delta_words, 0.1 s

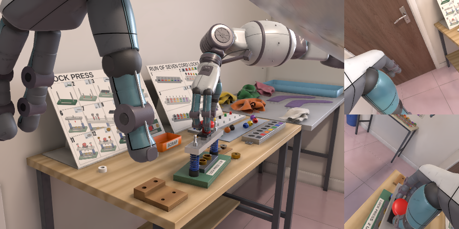R 100 237 860, 1 100 1, -47 1 -88, 35, tips 20 27 153, 34 82 155, 9 82 154. L -86 81 268, 0 100 0, 88 0 -47, 119, tips 22 14 152, 30 -130 154, 6 -130 154. Base. Camera 387, 0 24 97, 100 -2 0

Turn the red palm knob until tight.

R up 1 away 1 cw 4 close 15t503521496i498489497m500491497 L right 0 tipaway 0 B500500500
